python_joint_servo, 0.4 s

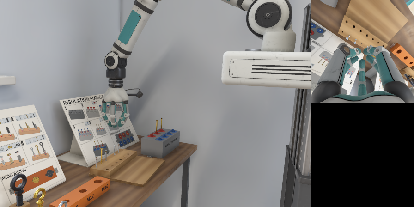R joints 7 52 96 -1 32 -75, 605 -71 182, 0 -1 -100, 36 93 -1, 22, tips 0 -19 146, 18 -6 147, 11 15 146, -12 15 146, -18 -6 147. Torso joints 864. Base. Camera 99 858 432, 34 -93 -15, -94 -35 3
arm.servo_j([0.127, 0.908, 1.677, -0.015, 0.558, -1.314])
arm.gripper.move(0.022)
arm.move_thumb(0.000, -0.019, 0.146)
arm.move_index(0.018, -0.006, 0.147)
arm.move_middle(0.011, 0.015, 0.146)
arm.move_ring(-0.012, 0.015, 0.146)
arm.move_little(-0.018, -0.006, 0.147)
torso.move(0.864)
base.move(0.000, 0.000, 0.000)

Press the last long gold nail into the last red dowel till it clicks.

arm.servo_j([-0.010, 0.961, 1.601, 0.004, 0.574, -1.207])
arm.gripper.move(0.021)
arm.move_little(-0.018, -0.006, 0.146)
